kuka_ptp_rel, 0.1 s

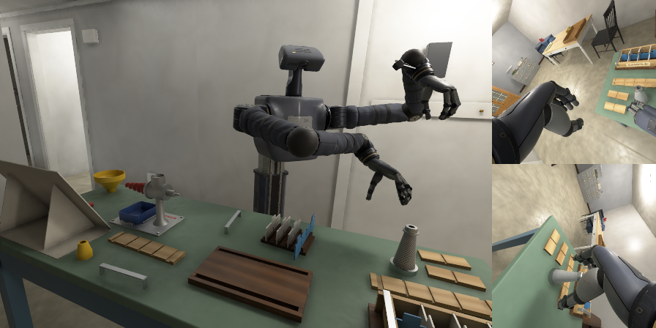R joints 83 -4 -97 102 -148 94 -122, 466 131 170, 37 -35 -86, 76 64 7, 90, tips 15 -7 124, 21 97 127, 4 101 125, -13 101 122, -27 97 106. L joints 101 61 -56 117 78 -104 52, 476 280 449, 8 3 -100, -100 -6 -8, 26, tips 15 -26 124, 21 -68 126, 4 -67 125, -12 -68 121, -28 -70 109. Torso joints 708. Base. Camera 1016 -624 487, -89 38 -25, 38 92 3

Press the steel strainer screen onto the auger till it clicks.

R: PTP_REL {A1 -1.45, A2 -1.57, A3 -0.14, A4 -5.32, A5 -1.76, A6 0.44, A7 -2.93}
R: GRIP(91.4)
L: PTP_REL {A1 0.07, A2 -0.08, A3 0.00, A4 -0.08, A5 0.01, A6 -0.07, A7 -0.01}
